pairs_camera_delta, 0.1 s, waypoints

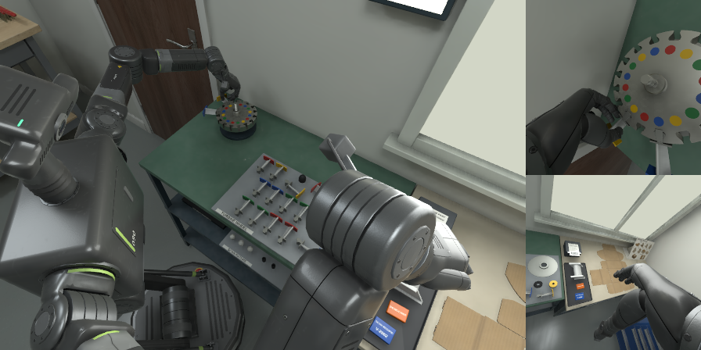R 180 123 406, 2 59 80, 98 -19 12, 96, tips 15 -12 123, 21 106 124, 4 106 125, -13 107 122, -28 104 102. L -158 -334 1314, -37 48 80, -86 15 -49, 15, tips 15 -32 124, 24 -62 125, 7 -61 125, -10 -40 64, -22 -39 57. Base. Camera 943, -1 -59 -80

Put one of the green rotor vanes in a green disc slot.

R: position x=+0 y=+0 z=+0 rotation rx=+0.1 ry=-0.1 rz=+0.1 | L: position x=-1 y=-28 z=-54 rotation rx=+0.6 ry=-0.3 rz=-0.3 grip=+1 thumb thumb_x=+0 thumb_y=+0 thumb_z=+0 index index_x=+0 index_y=+0 index_z=+0 middle middle_x=+0 middle_y=+0 middle_z=+0 ring ring_x=+0 ring_y=+0 ring_z=+2 little little_x=+1 little_y=+0 little_z=+2 | base forward=+0 left=+0 turn_left=+0.0
